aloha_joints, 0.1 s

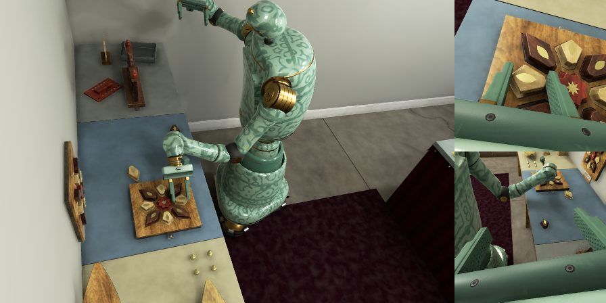R joints 67 62 -11 115 -76 101 -74, 395 -229 388, 0 92 -40, 97 10 24, 110. L joints 34 5 10 97 -5 -134 -66, 478 474 44, -10 79 -60, 99 13 1, 45. Torso joints 244. Base. Camera 572 1239 1161, -20 -65 -73, -98 15 14
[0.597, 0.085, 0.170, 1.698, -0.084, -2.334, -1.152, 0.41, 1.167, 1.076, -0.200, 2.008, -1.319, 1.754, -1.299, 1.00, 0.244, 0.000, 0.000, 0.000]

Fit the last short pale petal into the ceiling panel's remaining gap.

[0.587, 0.088, 0.168, 1.683, -0.082, -2.317, -1.145, 0.32, 1.169, 1.075, -0.202, 2.007, -1.320, 1.755, -1.299, 1.00, 0.243, 0.000, 0.000, 0.000]
